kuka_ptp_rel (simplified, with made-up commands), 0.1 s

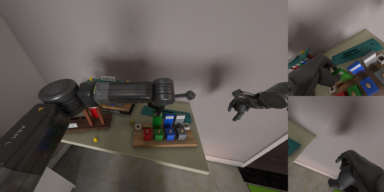R joints 115 79 -106 102 70 -66 45, 498 -467 119, 0 0 -100, 95 -31 0, 37, tips 15 11 124, 15 83 126, 6 43 74, -10 40 66, -21 39 59. L joints 103 9 -87 100 62 -95 92, 473 -62 143, 0 0 -100, -100 -5 0, 0, tips 15 -37 124, 16 -59 125, 7 -45 63, -10 -42 56, -22 -42 51. Torso joints 255. Base. Camera 120 -2 501, 81 2 -58, 3 -100 -1

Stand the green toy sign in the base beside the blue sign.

R: GRIP(37.0)
L: PTP_REL {A1 0.05, A2 -0.15, A3 0.04, A4 -0.21, A5 0.04, A6 -0.01, A7 -0.08}
